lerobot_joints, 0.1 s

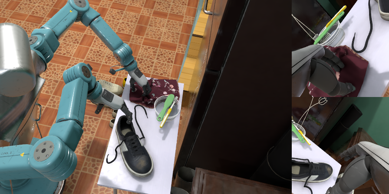R joints 137 1 -86 103 -103 96 -78, 506 77 883, 0 0 -100, 100 0 0, 96, tips 15 -12 123, 21 106 124, 4 106 125. L joints -48 94 42 110 69 -26 16, 533 414 618, 0 0 -100, -95 30 0, 43, tips 15 -18 124, 21 -76 126, 4 -76 125. Torso joints 61. Camera 698 -523 1807, -8 61 -79, 97 22 6
{"right_j1.pos": 136.6, "right_j2.pos": 0.7, "right_j3.pos": -86.4, "right_j4.pos": 103.4, "right_j5.pos": -102.7, "right_j6.pos": 96.4, "right_j7.pos": -78.5, "right_grip.pos": 100, "right_thumb_x.pos": 15.0, "right_thumb_y.pos": -12.0, "right_thumb_z.pos": 123.1, "right_index_x.pos": 21.2, "right_index_y.pos": 105.6, "right_index_z.pos": 124.3, "right_middle_x.pos": 4.0, "right_middle_y.pos": 106.3, "right_middle_z.pos": 125.3, "left_j1.pos": -47.9, "left_j2.pos": 93.7, "left_j3.pos": 42.2, "left_j4.pos": 110.1, "left_j5.pos": 69.3, "left_j6.pos": -26.0, "left_j7.pos": 16.4, "left_grip.pos": 45, "left_thumb_x.pos": 15.2, "left_thumb_y.pos": -18.0, "left_thumb_z.pos": 124.3, "left_index_x.pos": 21.0, "left_index_y.pos": -75.7, "left_index_z.pos": 125.6, "left_middle_x.pos": 4.3, "left_middle_y.pos": -76.0, "left_middle_z.pos": 125.1, "t1.pos": 60.8}

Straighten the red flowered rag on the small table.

{"right_j1.pos": 136.6, "right_j2.pos": 0.7, "right_j3.pos": -86.4, "right_j4.pos": 103.4, "right_j5.pos": -102.7, "right_j6.pos": 96.5, "right_j7.pos": -78.5, "right_grip.pos": 100, "right_thumb_x.pos": 15.0, "right_thumb_y.pos": -12.0, "right_thumb_z.pos": 123.1, "right_index_x.pos": 21.2, "right_index_y.pos": 105.6, "right_index_z.pos": 124.3, "right_middle_x.pos": 4.0, "right_middle_y.pos": 106.3, "right_middle_z.pos": 125.3, "left_j1.pos": -44.3, "left_j2.pos": 90.6, "left_j3.pos": 43.8, "left_j4.pos": 109.4, "left_j5.pos": 80.8, "left_j6.pos": -30.4, "left_j7.pos": 1.6, "left_grip.pos": 45, "left_thumb_x.pos": 15.4, "left_thumb_y.pos": -18.1, "left_thumb_z.pos": 124.3, "left_index_x.pos": 21.4, "left_index_y.pos": -75.2, "left_index_z.pos": 125.7, "left_middle_x.pos": 4.2, "left_middle_y.pos": -76.3, "left_middle_z.pos": 125.4, "t1.pos": 60.9}
